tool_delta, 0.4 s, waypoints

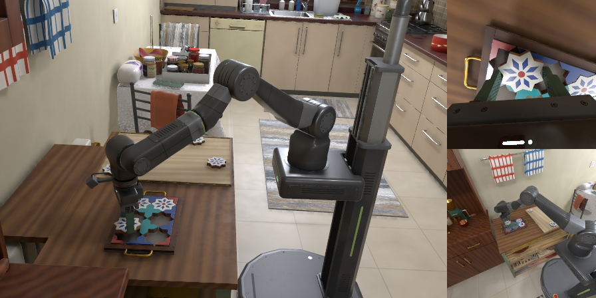R -237 734 992, 0 100 0, -40 0 92, 68. Base. Camera 787, 2 44 90, 100 -5 0

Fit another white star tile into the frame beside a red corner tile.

R503480503501500503491
